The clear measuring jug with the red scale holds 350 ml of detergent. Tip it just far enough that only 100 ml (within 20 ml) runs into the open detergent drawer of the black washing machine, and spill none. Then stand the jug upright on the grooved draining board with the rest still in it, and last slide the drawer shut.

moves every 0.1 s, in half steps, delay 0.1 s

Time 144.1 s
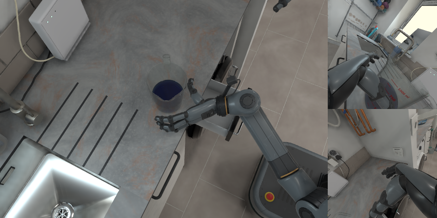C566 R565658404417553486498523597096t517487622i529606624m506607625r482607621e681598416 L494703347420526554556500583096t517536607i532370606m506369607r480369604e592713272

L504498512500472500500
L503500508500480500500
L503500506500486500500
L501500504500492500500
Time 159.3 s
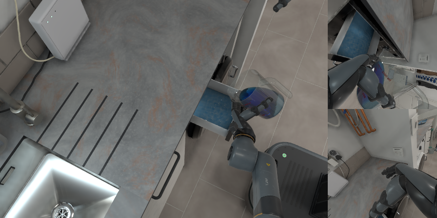C566 R565658404417553486498523597096t517487622i529606624m506607625r482607621e681598416 L562718353567486573545429446096t517511622i530383615m506389623r482391620e548653233

Li504512505m498521502r498507502
Li504512505m498521502r498507502
Li504512505m498521502r498508502
Lt502470502i504512505m498521502r497508502
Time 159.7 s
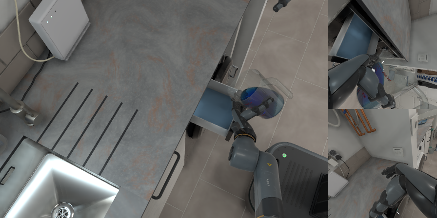C566 R565658404417553486498523597096t517487622i529606624m506607625r482607621e681598416 L562718353567487573546430445096t517511622i530383615m506389623r482391620e548653233

Li504512505m498521502r497508502
L502496500i504512505m498521502r497508502
Li504512505m498521502r497508502
L502498500i504512505m498521502r497508502
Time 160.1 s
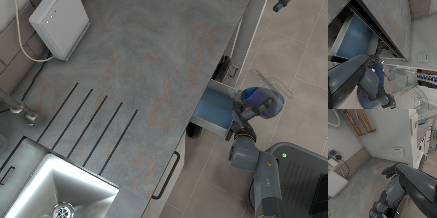C566 R565658404417553486498523597096t517487622i529606624m506607625r482607621e681598416 L562718353567487573546430445096t517511622i530383615m506389623r482392620e548653233

Li505512505m498521502r497508502
Li505512505m498521502r497509503
Li505512505m498521502r497509503
Li505512505m498521502r497508502
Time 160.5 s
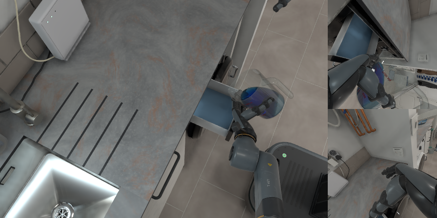C566 R565658404417553486498523597096t517487622i529606624m506607625r482607621e681598416 L562718353567487573546430445096t517511622i530383615m506389623r482392620e548653233

Li505512505m498521502r497505501
Li505512505m498521502r497505501
Li505512505m498521502r497508502
Li505512505m498521502r497510503
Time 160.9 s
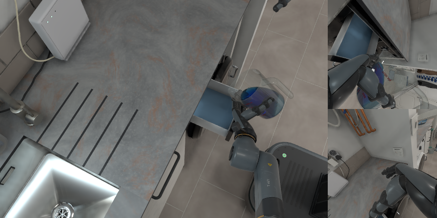C566 R565658404417553486498523597096t517487622i529606624m506607625r482607621e681598416 L562718353567487573546430445096t517511622i530383615m506389623r482391620e548653233

Li505512505m498522503r497510503
L500496500502500502500i505512505m498522503r497509503
L494490501503500506500i505512505m498521502r497507502
L488482500502498512500i505512505m498522502r497506502
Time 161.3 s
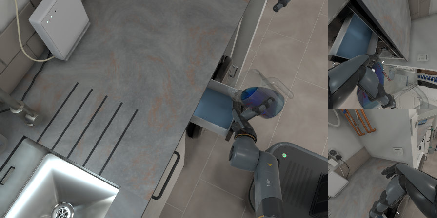C566 R565658404417553486498523597096t517487622i529606624m506607625r482607621e681598416 L562718353567487573547431445096t517511622i530383615m506390623r482392621e548653232

L482474501503496518500i505512505m498522502r497506502
L478470501503494520500i505512505m498522502r497506502
L476464503505494522500i505512505m498522502r497506502
L472458504506494525500i505512505m498522502r497506502
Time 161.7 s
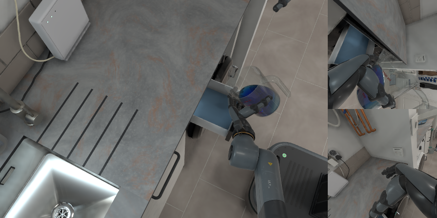C566 R565658404417553486498523597096t517487622i529606624m506607625r482607621e681598416 L557712353566495575558439445096t517511622i530383615m506389623r482391621e552654227

L470454504506494529500i505512505m498522502r497506502
L466452503507492533500i505512505m498522502r497506502
L464448503507492533500i505512505m498522502r497506502
L462448501507490533500i505512505m498522502r497506501
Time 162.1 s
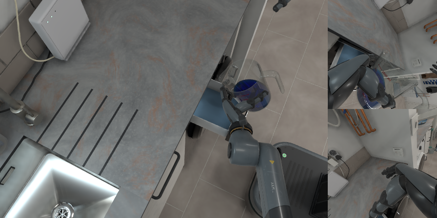C566 R565658404417553486498523597096t517487622i529606624m506607625r482607621e681598416 L550703354562507578573457447096t517511622i530383615m506389623r482391621e558662220

L456448500507488535500i506512505m498522502r497507501
L447454497506486531500i506512505m498522502r497506501
L428468488503482522500i506512505m498522502r497509503
L410486476502478514500i506512505m498522502r497511503
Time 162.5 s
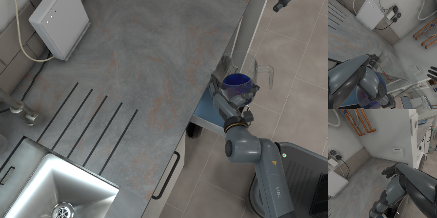C566 R565658404417553486498523597096t517487622i529606624m506607625r482607621e681598416 L538694354551518584586479453096t517511622i530383615m506390623r482391620e565671217

L403496471501476508500i506512505m498522502r497509503
L401498472501476506500i506512505m498522502r497506502
L401498472499476506500i506512505m498522502r497506502
L403498471499476506500i506512505m497522502r497506502
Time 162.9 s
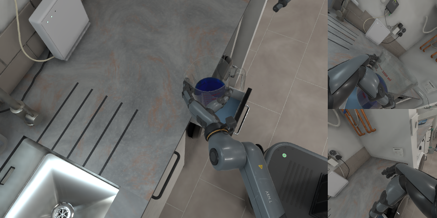C566 R565658404417553486498523597096t517487622i529606624m506607625r482607621e681598416 L516693348534522592594485469096t517511622i530383615m506390623r482391621e566675218

L403500473499476504500t501470502i506512505m497522502r497506502
L403500473499474504500i506512505m497522502r497507502
L403498471499474506500i506512505m497522502r497507502
L403498471499474506500i506512505m497522502r497507502
